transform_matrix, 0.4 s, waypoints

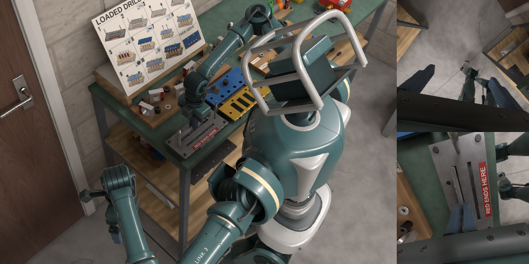R 393 -86 60, 0 -1 -100, -99 16 0, 5. L 303 382 186, 0 0 -100, 39 -92 0, 110. Base. Camera -129 747 1286, 31 -52 -79, -83 -56 4
right matrix: -0.160 -0.987 0.002 0.393 -0.987 0.160 -0.008 -0.086 0.008 -0.004 -1.000 0.060; gripper: 0.005
left matrix: 0.920 0.392 0.002 0.303 0.392 -0.920 0.002 0.382 0.002 -0.001 -1.000 0.186; gripper: 0.110
base: 0.000 0.000 0.000

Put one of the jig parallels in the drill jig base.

right matrix: -0.160 -0.987 0.003 0.393 -0.987 0.160 0.004 -0.087 -0.004 -0.002 -1.000 0.050; gripper: 0.000
left matrix: 0.920 0.392 0.002 0.303 0.392 -0.920 0.002 0.383 0.002 -0.001 -1.000 0.186
